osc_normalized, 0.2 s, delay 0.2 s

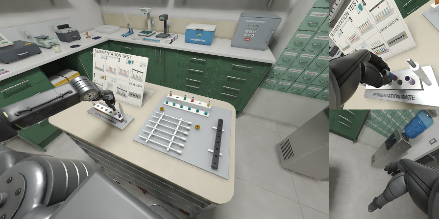R 415 -339 1117, 0 0 -100, 88 -48 0, 81, tips 13 -10 103, 18 89 104, 3 90 105, -11 90 102, -24 88 86. L 391 510 973, 4 2 -100, -87 -48 -4, 9, tips 13 -27 105, 20 -50 106, 5 -48 104, -8 -35 49, -18 -35 44. Base. Head 29 45. Camera 122 41 1396, 62 35 -70, 49 -87 0

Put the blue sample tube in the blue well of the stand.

[0.000, 0.000, 0.000, 0.000, 0.000, 0.000, -1.00, 0.000, 0.000, 0.000, 0.000, 0.000, 0.000, 0.000, 0.000, 0.000, 0.000, 0.000, 0.000, 0.000, 0.000, 0.000, 0.001, 0.001, -0.004, 0.000, 0.000, 0.000, 1.00, -0.001, -0.008, -0.003, 0.000, 0.000, 0.000, 0.000, 0.000, 0.000, 0.000, 0.000, 0.000, -0.001, 0.001, 0.006, 0.000, 0.000, 0.000, 0.000, 0.000]
